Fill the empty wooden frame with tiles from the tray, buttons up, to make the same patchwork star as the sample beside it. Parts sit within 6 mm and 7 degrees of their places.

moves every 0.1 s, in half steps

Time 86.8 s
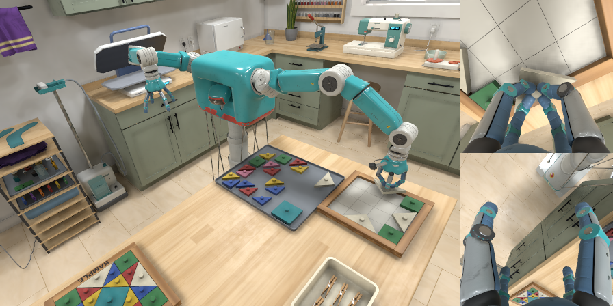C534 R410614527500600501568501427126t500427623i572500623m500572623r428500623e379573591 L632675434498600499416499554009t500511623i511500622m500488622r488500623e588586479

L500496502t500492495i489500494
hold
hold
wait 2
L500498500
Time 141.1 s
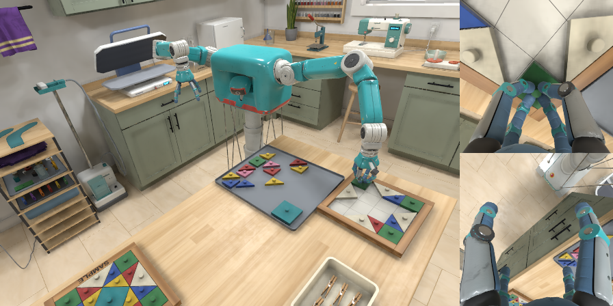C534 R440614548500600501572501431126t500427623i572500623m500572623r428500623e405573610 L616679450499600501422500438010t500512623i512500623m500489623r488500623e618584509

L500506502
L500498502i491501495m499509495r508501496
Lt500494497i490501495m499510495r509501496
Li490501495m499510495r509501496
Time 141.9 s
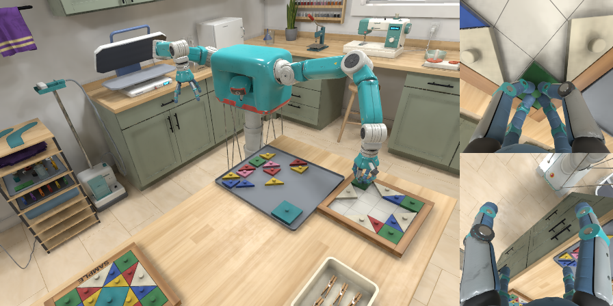C534 R440614548500600501572501431126t500427623i572500623m500572623r428500623e405573610 L616679450499600501422500438010t500512623i512500622m500489623r489500623e618585509

Lt500498499i496500498m500504498r503500498
L500496502t500501500i501500500m500499500r499500500
L500492502t500502500i502500500m500498500r498500500
L500490500t500503500i503500500m500497500r497500500
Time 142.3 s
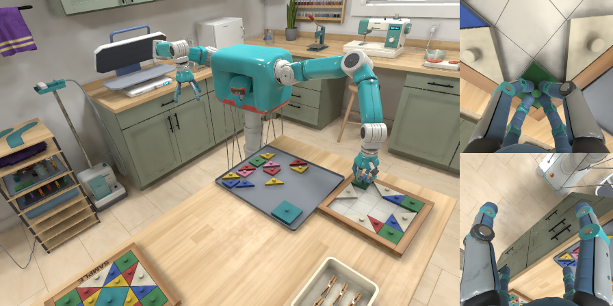C534 R440614548500600501572501431126t500427623i572500623m500572623r428500623e405573610 L616678450499600501422500438014t500514623i514500623m500487623r487500623e618584509

L500480500t500504500i504500500m500496500r496500500
L500470500t500504500i505500500m500494500r494500500
L487462506t500504500
L466460516
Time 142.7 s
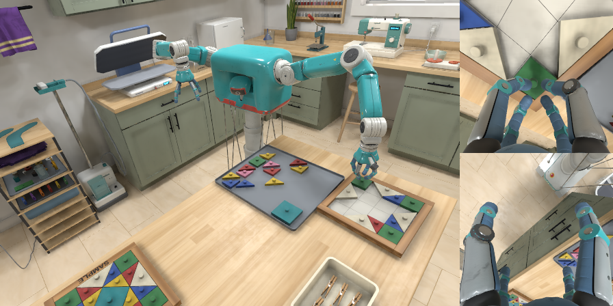C534 R440614548500600501572501431126t500427623i572500623m500572623r428500623e405573610 L613672451499600501422500438023t500519623i518500623m500482623r482500623e617580510

L443464523
L424472531500498502500
L410484535m500499500
L405492538
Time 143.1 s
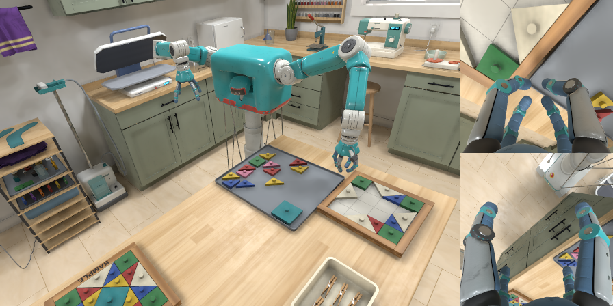C534 R440614548500600501572501431126t500427623i572500623m500572623r428500623e405573610 L596668457499600501422500438025t500520623i519500623m500481623r481500623e615572512

L403496540500498500500
L401498540i501500500
L402498542500498502500
L404498544
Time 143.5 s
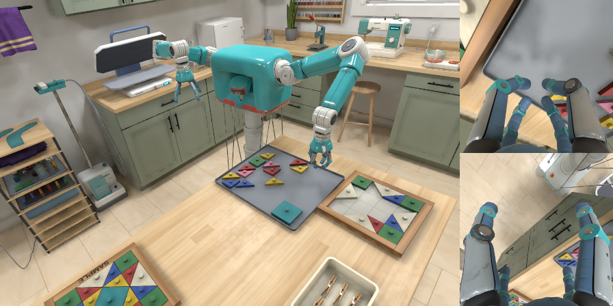C534 R440614548500600501572501431126t500427623i572500623m500572623r428500623e405573610 L574668467499600501423500437026t500520623i520500623m500480623r481500623e615573511

L404498546
L404498548500498500500
L404498548
L407498550500498502500
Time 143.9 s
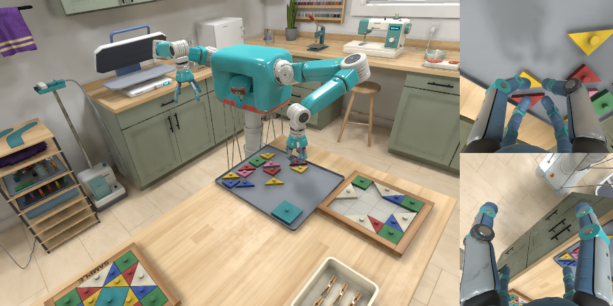C534 R440614548500600501572501431126t500427623i572500623m500572623r428500623e405573610 L553668477500600501423500436026t500520623i520500623m500480623r481500623e616587506

L407498554
L408496556500498500500
L410498557500498500500
L412500559
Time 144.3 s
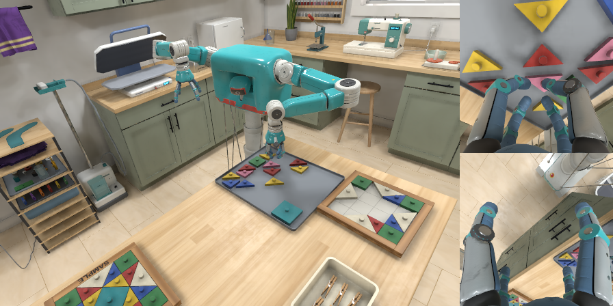C534 R440614548500600501572501431126t500427623i572500623m500572623r428500623e405573610 L533668489500600500424500435026t500520623i520500623m500480623r481500623e607607497

L418502558500498500500
L424504555
L438508545
L457512533
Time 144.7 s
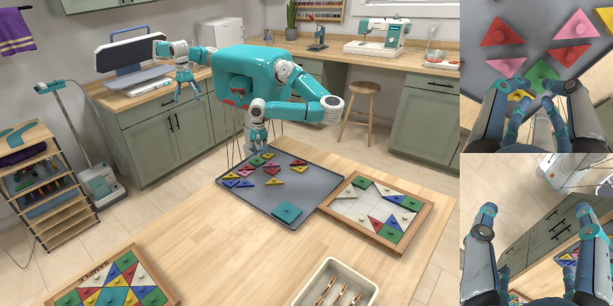C534 R440614548500600501572501431126t500427623i572500623m500572623r428500623e405573610 L518670500500600500424500435026t500520623i520500623m500480623r481500623e591621490

L479508520
hold
L500498502
hold
